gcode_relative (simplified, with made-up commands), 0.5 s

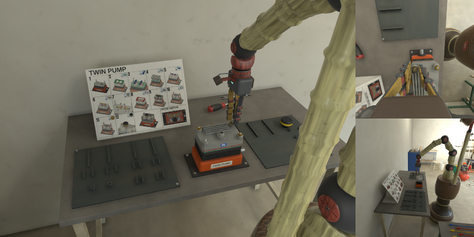R 531 76 976, 0 -1 -100, -100 -9 0, 22. Base. Camera -275 417 1582, 80 -12 -59, -15 -99 0

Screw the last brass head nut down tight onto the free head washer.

G91 G1 X0.3 Y-73.1 Z-0.5 A1.0 B0.1 C1.2 S22.0
